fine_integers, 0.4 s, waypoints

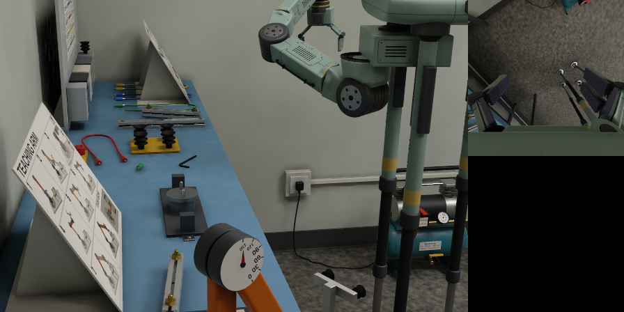R 267 -549 1062, -8 -4 -100, -95 31 6, 120. Base. Camera 596 1791 1452, -1 -95 -32, -100 1 1
26695,-54867,106243,17881,-24729,-213,11993,0,0,0

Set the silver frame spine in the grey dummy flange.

26654,-54843,106263,17880,-24733,-207,11997,1355,-7819,409
